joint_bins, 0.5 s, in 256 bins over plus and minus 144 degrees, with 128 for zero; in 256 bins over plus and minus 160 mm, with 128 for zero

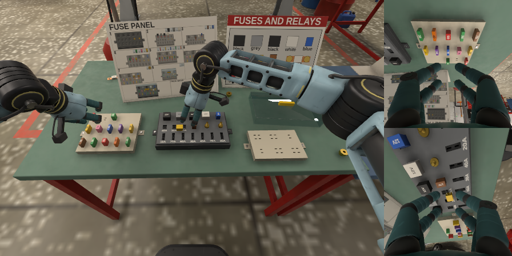R joints 88 19 -89 80 -88 76 73, 523 9 108, 5 24 -97, -98 21 0, 27, tips 18 -22 131, 19 22 131, -19 22 131, -19 -22 131. L joints 65 81 -61 128 -113 76 139, 482 307 159, 50 1 -87, -2 100 0, 24, tips 19 20 131, 19 -20 131, -19 -20 131, -19 20 131. Torso joints 699. Base. Head 0 52. Camera 130 1 542, 62 0 -78, 0 -100 0

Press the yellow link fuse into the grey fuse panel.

127 119 128 117 129 129 118 61 128 128 128 128 128 128 128 128 128 128 128 128 128 128 128 128 128 128 128 55 128 128 128 128 128 128 128 128 128 128 128 128 128 128 128 128 128 128
